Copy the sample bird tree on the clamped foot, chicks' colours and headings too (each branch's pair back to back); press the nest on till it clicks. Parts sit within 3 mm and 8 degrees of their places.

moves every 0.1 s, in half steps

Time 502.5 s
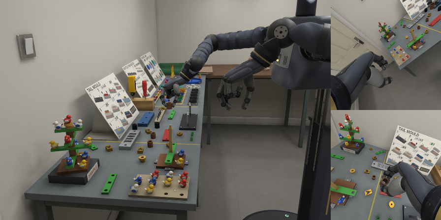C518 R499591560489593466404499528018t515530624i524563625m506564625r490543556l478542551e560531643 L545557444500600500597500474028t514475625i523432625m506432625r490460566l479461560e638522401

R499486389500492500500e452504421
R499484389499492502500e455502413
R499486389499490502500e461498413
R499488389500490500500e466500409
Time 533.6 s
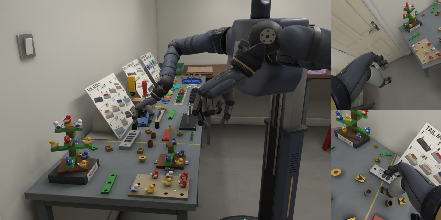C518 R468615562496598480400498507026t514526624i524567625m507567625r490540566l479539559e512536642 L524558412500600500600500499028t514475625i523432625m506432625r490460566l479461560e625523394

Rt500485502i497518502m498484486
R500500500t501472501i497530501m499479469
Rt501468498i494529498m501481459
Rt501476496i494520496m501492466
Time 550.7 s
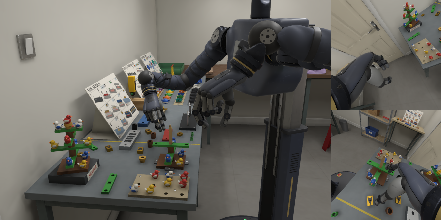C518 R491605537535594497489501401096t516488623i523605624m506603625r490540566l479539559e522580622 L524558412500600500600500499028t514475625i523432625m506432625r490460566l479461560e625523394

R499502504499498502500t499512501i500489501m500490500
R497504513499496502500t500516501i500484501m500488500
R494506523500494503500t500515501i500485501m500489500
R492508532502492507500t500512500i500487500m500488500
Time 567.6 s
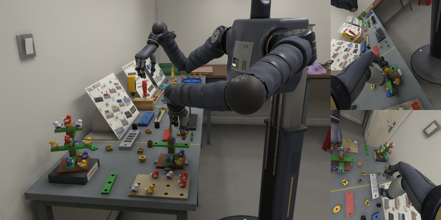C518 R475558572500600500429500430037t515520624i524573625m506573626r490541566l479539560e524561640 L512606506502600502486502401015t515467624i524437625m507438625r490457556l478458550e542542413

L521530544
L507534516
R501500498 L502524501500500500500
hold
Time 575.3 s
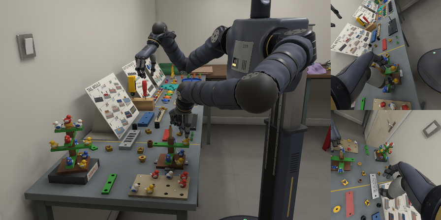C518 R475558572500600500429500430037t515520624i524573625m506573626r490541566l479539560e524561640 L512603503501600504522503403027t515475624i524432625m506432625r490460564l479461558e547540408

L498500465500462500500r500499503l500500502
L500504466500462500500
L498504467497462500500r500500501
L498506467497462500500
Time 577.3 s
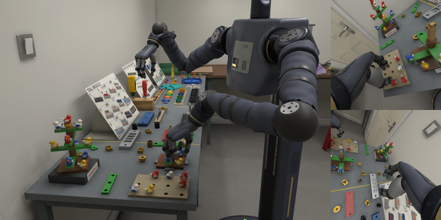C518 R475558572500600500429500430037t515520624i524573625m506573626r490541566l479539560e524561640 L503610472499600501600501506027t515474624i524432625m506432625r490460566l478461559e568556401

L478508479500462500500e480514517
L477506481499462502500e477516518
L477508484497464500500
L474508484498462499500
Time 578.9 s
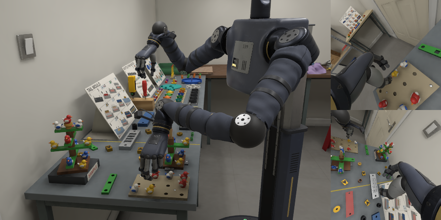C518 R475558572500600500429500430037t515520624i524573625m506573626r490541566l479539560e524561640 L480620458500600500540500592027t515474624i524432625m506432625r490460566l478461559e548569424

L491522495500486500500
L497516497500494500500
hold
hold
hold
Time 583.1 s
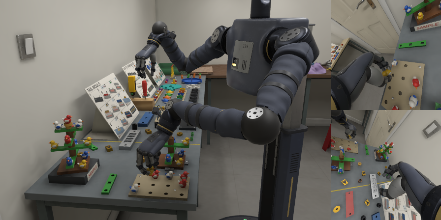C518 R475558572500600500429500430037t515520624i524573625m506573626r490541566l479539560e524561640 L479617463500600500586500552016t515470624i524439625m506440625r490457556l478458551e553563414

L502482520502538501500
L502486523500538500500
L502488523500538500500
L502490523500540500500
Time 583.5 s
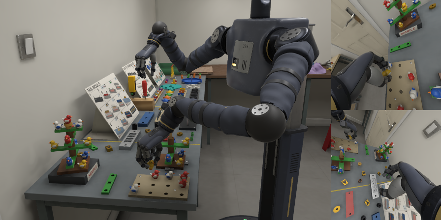C518 R475558572500600500429500430037t515520624i524573625m506573626r490541566l479539560e524561640 L480615467500600499596500529016t515470624i524439625m506440625r490457556l478458551e555560411

L502490523503540500500e503478484
L502492523503538500500
L504494524500538500500
L504494524500538500500
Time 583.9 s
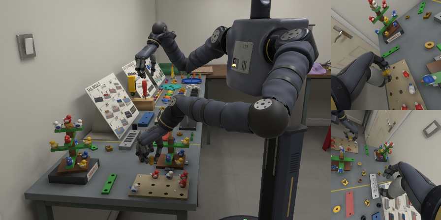C518 R475558572500600500429500430037t515520624i524573625m506573626r490541566l479539560e524561640 L480613473500600500600500496016t515470624i524439625m506440625r490457556l478458551e555556408

L504496524500538500500
L501496524500538500500
L501496524501538498500
L502494523503538500500
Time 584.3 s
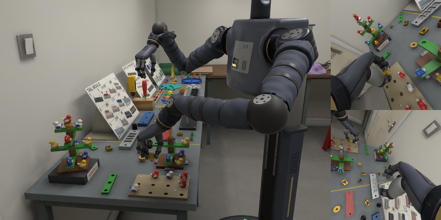C518 R475558572500600500429500430037t515520624i524573625m506573626r490541566l479539560e524561640 L480612478500600500595500468016t515470624i524439625m506440625r490457556l478458551e554553407

L504496524502538501500e488476498
L504496524500538500500e483474502
L501496524500538500500
L501496524500538500500
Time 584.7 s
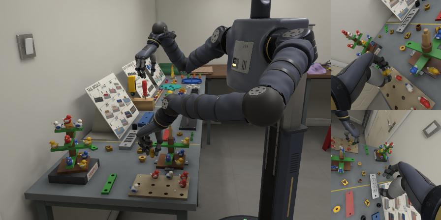C518 R475558572500600500429500430037t515520624i524573625m506573626r490541566l479539560e524561640 L481611483500600500582500442016t515470624i524439625m506440625r490457556l478458551e551548408

L502494523500540500500
L504496524501540498500
L504496524501538498500
L504496524500538500500
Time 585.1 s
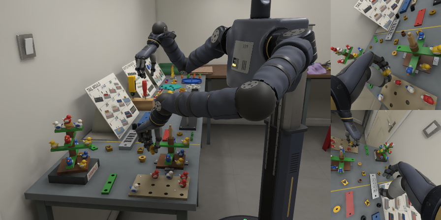C518 R475558572500600500429500430037t515520624i524573625m506573626r490541566l479539560e524561640 L481610488500600500562500422016t515470624i524439625m506440625r490457556l478458551e547545410

L501496524500538500500
L501496524500538500500
L504496524500540500500
L504496524502540501500
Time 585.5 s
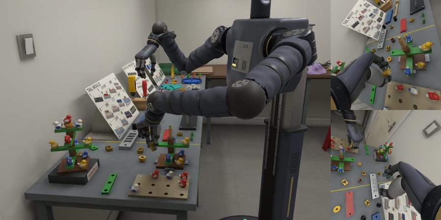C518 R475558572500600500429500430037t515520624i524573625m506573626r490541566l479539560e524561640 L482609493500600500540500408016t515470624i524439625m506440625r490457556l478458551e543545413

L502496525500538500500
L502496525500538500500t500489497m500505498
L502496525500538500500
L502496525500538500500
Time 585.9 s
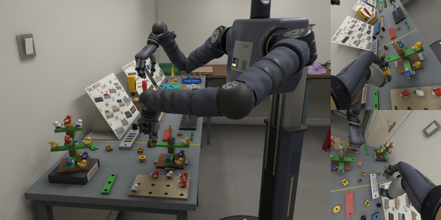C518 R475558572500600500429500430037t515520624i524573625m506573626r490541566l479539560e524561640 L482609499500600500509500400016t515470624i524439625m506440625r490457556l478458551e538547419

L502496525500540500500e471500535
L503498528500540500500
L501498527500538500500
L503498528500538500500
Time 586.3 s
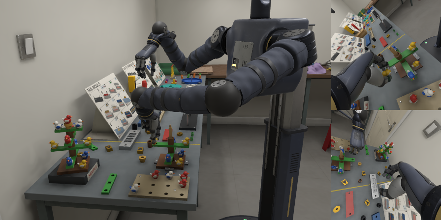C518 R475558572500600500429500430037t515520624i524573625m506573626r490541566l479539560e524561640 L483608505500600500480500402016t515470624i524439625m506440625r490457556l478458551e532548427

L503496528500538500500
L504498529498538499500
L503500531498538499500
L503502531500538500500
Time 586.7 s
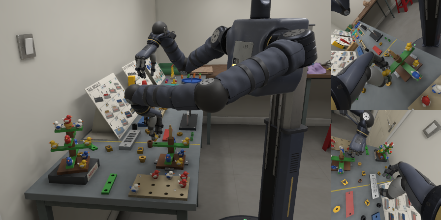C518 R475558572500600500429500430037t515520624i524573625m506573626r490541566l479539560e524561640 L483608511500600500453500412016t515470624i524439625m506440625r490457556l478458551e526549438

L503502531500536500500e476494553
L502508525500528500500e483498546
L500516516500518500500e490504534
L502518507500510500500e496506517
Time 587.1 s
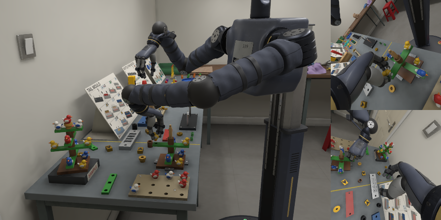C518 R475558572500600500429500430037t515520624i524573625m506573626r490541566l479539560e524561640 L484610516501600500437501422016t515470624i524439625m506440625r490457556l478458551e522549447

hold
L500502500
hold
hold
L501504498503500503500
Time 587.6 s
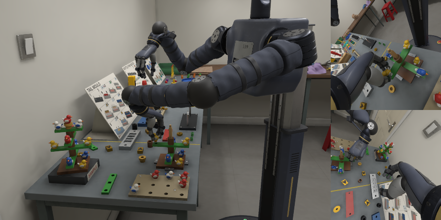C518 R475558572500600500429500430037t515520624i524573625m506573626r490541566l479539560e524561640 L484611516500600500437500423016t515470624i524439625m506440625r490457556l478458551e522549448

L501510496506500505500
L501510496
L501506498
L502504504
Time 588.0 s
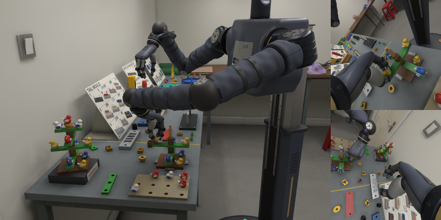C518 R475558572500600500429500430037t515520624i524573625m506573626r490541566l479539560e524561640 L484613516498600503437501423016t515470624i524439625m506440625r490457556l478458551e523550446

L501504506
L499506502
hold
L500502497
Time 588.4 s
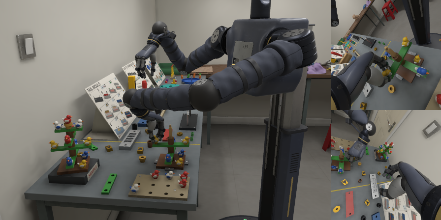C518 R475558572500600500429500430037t515520624i524573625m506573626r490541566l479539560e524561640 L484614516498600503437501423016t515470624i524439625m506440625r490457556l478458551e523551447

hold
hold
hold
L500504500
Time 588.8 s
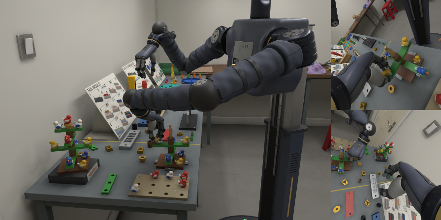C518 R475558572500600500429500430037t515520624i524573625m506573626r490541566l479539560e524561640 L484614516498600503437501423016t515470624i524439625m506440625r490457556l478458551e523551447

L500506500t500492498i499503499m500504498
Lt500497500i500501500m500501500
L500504500t500501500i500499500m500499500
Lt500502500i500498500m500498500
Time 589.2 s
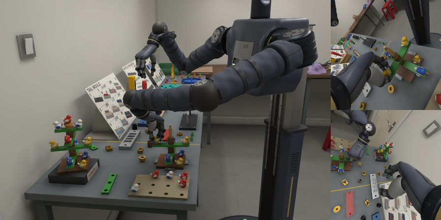C518 R475558572500600500429500430037t515520624i524573625m506573626r490541566l479539560e524561640 L484615516498600503437501423018t515471624i524438625m506439626r490457556l478458551e523551447

Lt500503500i500497500m500497500
Lt500504500i500496500m500496500
Lt500502500
Li500497500m500495500r500500503l500501503
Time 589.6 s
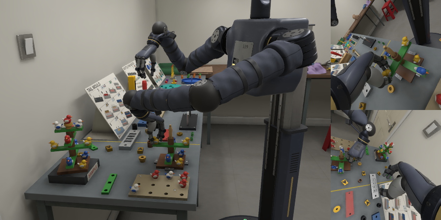C518 R475558572500600500429500430037t515520624i524573625m506573626r490541566l479539560e524561640 L484615516498600503437501423025t515474624i524434625m506435626r490457556l478458551e523552447

Lr500501504
Lr500502507l501502506
L500496500r500501504
L500482500r500500503l500500503
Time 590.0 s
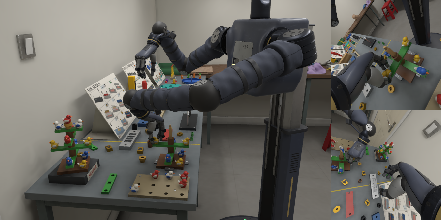C518 R475558572500600500429500430037t515520624i524573625m506573626r490541566l479539560e524561640 L484614516498600503437501423028t515474624i524432625m506432626r490459563l479461557e523551447

L500466500500498500500t500504500i500496500m500496500r500500502l500500502
L497460497500488500500r500500502
L495464493500478500500
L486468486500470500500r500501501l501500501
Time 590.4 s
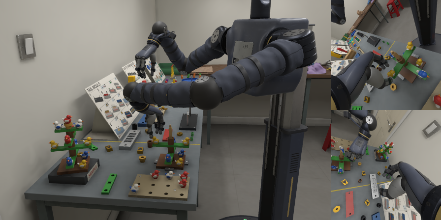C518 R475558572500600500429500430037t515520624i524573625m506573626r490541566l479539560e524561640 L483606515498600502446501416035t515478624i524428625m506428626r490458565l478461559e524548443

L478474479500464500500r500501501e509482464
L472486474500460500500
L470498470500460500500r500501501
L472504471500462500500
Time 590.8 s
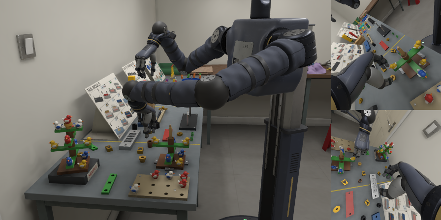C518 R475558572500600500429500430037t515520624i524573625m506573626r490541566l479539560e524561640 L477604509497600501472500404035t515478624i524428625m506428626r490460566l479461559e526546436

L471508473500462500500
L472512474500462500500
L474512475500460500500
L474512475500460500500e509494479
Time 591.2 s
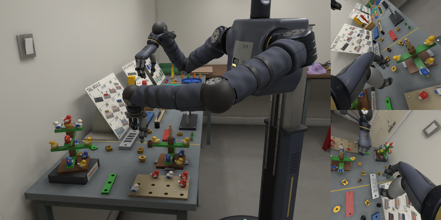C518 R475558572500600500429500430037t515520624i524573625m506573626r490541566l479539560e524561640 L471606504498600500501500400035t515478624i524428625m506428626r490460566l479461559e529547431

L474512475500462500500
L475512474500462500500
L475512477500462500500
L475512477500460500500
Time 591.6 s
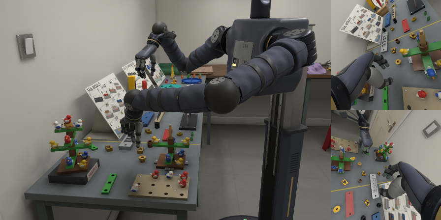C518 R475558572500600500429500430037t515520624i524573625m506573626r490541566l479539560e524561640 L465609499498600500529500404035t515478624i524428625m506428626r490460566l479461559e531546427

L475512477500460500500
L476512475500462500500
L474512475500462500500
L474512475500462500500e501488493
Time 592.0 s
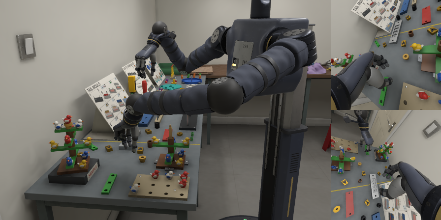C518 R475558572500600500429500430037t515520624i524573625m506573626r490541566l479539560e524561640 L460612493499600500556500417035t515478624i524428625m506428626r490460566l479461559e533546425

L474512475500462500500
L474512475500460500500
L474514475500460500500
L474512475500462500500
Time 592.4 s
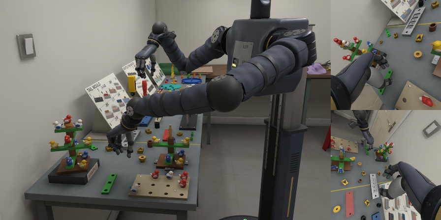C518 R475558572500600500429500430037t515520624i524573625m506573626r490541566l479539560e524561640 L454615488500600500577500437035t515478624i524428625m506428626r490460566l479461559e532544425

L474514475500462500500
L474516475500460500500
L473516473500460500500
L472518471500460500500
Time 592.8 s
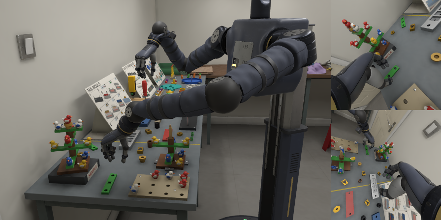C518 R475558572500600500429500430037t515520624i524573625m506573626r490541566l479539560e524561640 L448618482500600500592500462035t515478624i524428625m506428626r490460566l479461559e532545426

L471520473500460500500
L472522474499462502500e491512521
L474524475499466502500e493512520
L481526482500476500500e495516519
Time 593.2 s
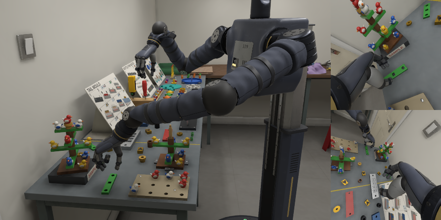C518 R475558572500600500429500430037t515520624i524573625m506573626r490541566l479539560e524561640 L442623477500600500599500487035t515478624i524428625m506428626r490460566l479461559e530548430

L489526491500486500500e497516516
L495516496e498508509
hold
L501500498
hold
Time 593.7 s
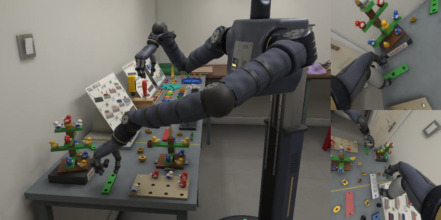C518 R475558572500600500429500430037t515520624i524573625m506573626r490541566l479539560e524561640 L441626476500600500600500491035t515478624i524428625m506428626r490460566l479461559e530550432

L500504500
L499522502500498500500
L499542502
L499546502
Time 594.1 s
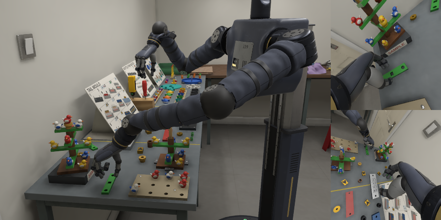C518 R475558572500600500429500430037t515520624i524573625m506573626r490541566l479539560e524561640 L441630476500600500600500492035t515478624i524428625m506428626r490460566l479461559e529553434

L499540502
L500528500
L503520500
hold
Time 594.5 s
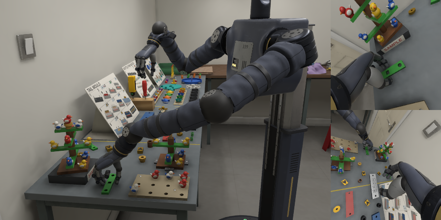C518 R475558572500600500429500430037t515520624i524573625m506573626r490541566l479539560e524561640 L441637476500600500600500492035t515478624i524428625m506428626r490460566l479461559e530557437

hold
L500504500t500496500i500504500m500504500
Li500505500m500505500
Lm500505500
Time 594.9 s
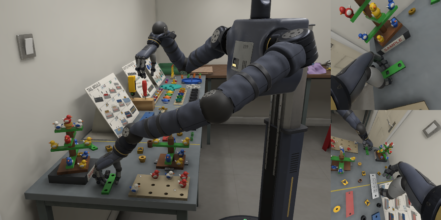C518 R475558572500600500429500430037t515520624i524573625m506573626r490541566l479539560e524561640 L441637476500600500600500492030t515477624i524432625m506432625r490460566l479461559e530557438

Lt500495500i500505500m500505500
Li500505500m500505500
Lt500495500i500505500m500505500
Lt500494500i500505500m500505500
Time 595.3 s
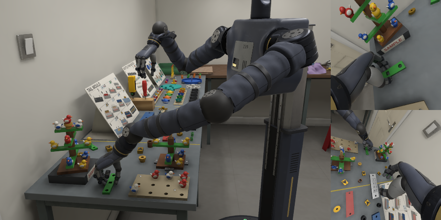C518 R475558572500600500429500430037t515520624i524573625m506573626r490541566l479539560e524561640 L441637476500600500600500492024t515475625i524437626m506436626r490460566l479461559e530557438

Lt501495499i499501499m500501499
Lt501489497i499503498m500503498r500499498l500500498
Lt502483495i499506498m500506497r500500497
Lt502483495i499507498m500507497r500500497l500500497
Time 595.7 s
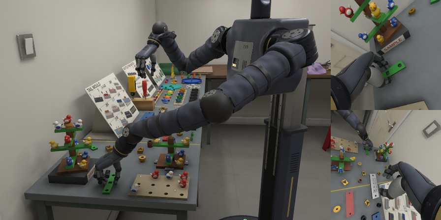C518 R475558572500600500429500430037t515520624i524573625m506573626r490541566l479539560e524561640 L441637476500600500600500492022t515473624i524437625m506437625r490460564l479461558e530557438

Lt501484496i499508498r500500497
Lm500508497r500500497l501499498
Lr500500497l501499498
Lr500500497l501499498
L500502500
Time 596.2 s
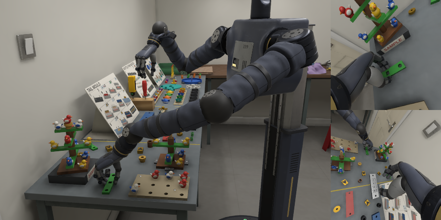C518 R475558572500600500429500430037t515520624i524573625m506573626r490541566l479539560e524561640 L441637476500600500600500492021t515473624i524437625m507437625r490460561l479460555e530557438

L500490500r500499497l500500498
L500474500
L503448500l500500498e501468474
L509428505502502501500e500458466
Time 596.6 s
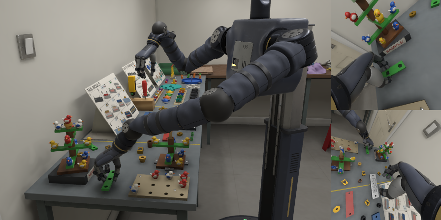C518 R475558572500600500429500430037t515520624i524573625m506573626r490541566l479539560e524561640 L441631477500600500600500492021t515473624i524437625m507437625r490459557l479459552e530554435

L521416512r499499499l500499499
L538414524500504500500
L553422534
L563432543500502497500r500499499
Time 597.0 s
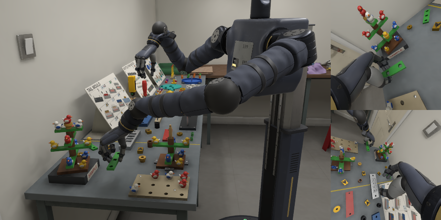C518 R475558572500600500429500430037t515520624i524573625m506573626r490541566l479539560e524561640 L448614481499600500599501490021t515473624i524437625m507437625r490458557l478459551e532546426

L574444549500502497500e509474476
L580454551501504498500e508478481
L581460552501504498500e506486487
L583462554e502488491
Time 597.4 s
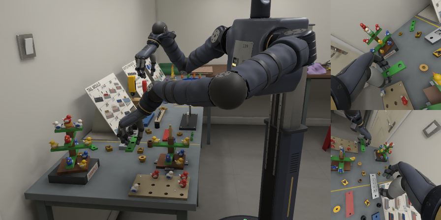C518 R475558572500600500429500430037t515520624i524573625m506573626r490541566l479539560e524561640 L465603492499600501599501488021t515473624i524437625m507437625r490458556l478458551e534541421

L583462554500504497500
L581462552
L582462555
L582464555500502500500e483490520
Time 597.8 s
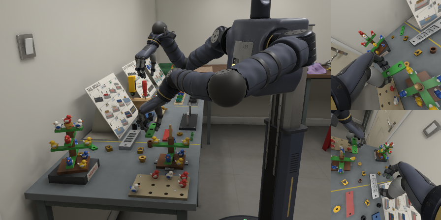C518 R475558572500600500429500430037t515520624i524573625m506573626r490541566l479539560e524561640 L482595503500600500599500486021t515473624i524437625m507437625r490458556l478458551e533540422

L580470554500504500500
L572478547
L553496534500502497500
L529512519
